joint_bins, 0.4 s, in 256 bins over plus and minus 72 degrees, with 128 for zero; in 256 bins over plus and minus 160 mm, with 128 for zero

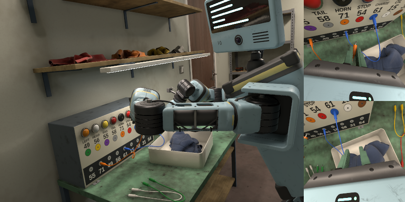R joints 100 18 -67 107 44 -103 73, 559 -48 212, 58 0 -82, -1 -100 -1, 30. L joints 120 37 -92 95 74 -62 37, 636 130 208, 50 -25 -83, -44 -90 0, 11. Torso joints 419. Base. Camera -35 953 560, 56 -80 -20, -83 -55 -10

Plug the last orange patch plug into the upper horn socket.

128 128 128 128 128 128 128 69 126 112 125 111 111 115 167 0 128 128 128 128
